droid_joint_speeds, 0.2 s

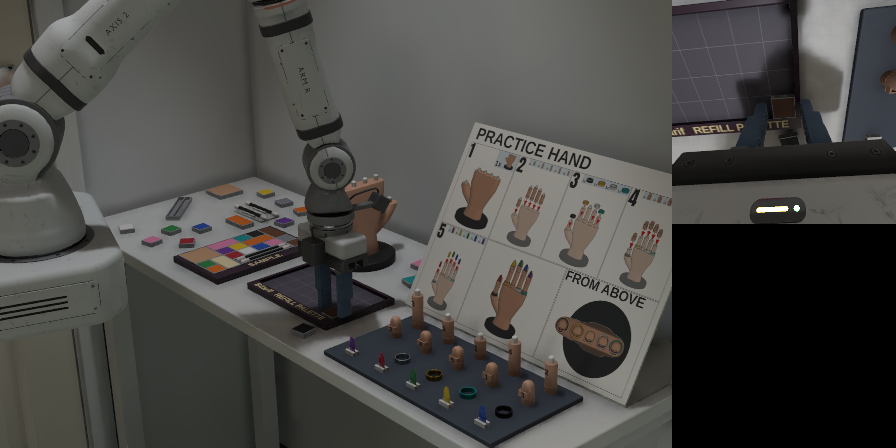R joints 12 42 124 0 14 -30, 474 -88 28, 0 0 -100, 30 -95 0, 37. Torso joints 522. Base. Camera -34 -1532 737, 31 88 -35, 94 -35 -4

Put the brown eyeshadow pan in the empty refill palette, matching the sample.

[-0.24, -0.20, 0.11, -0.01, 0.09, 0.24, 0.66, 0.000, 0.000, 0.000, 0.00]
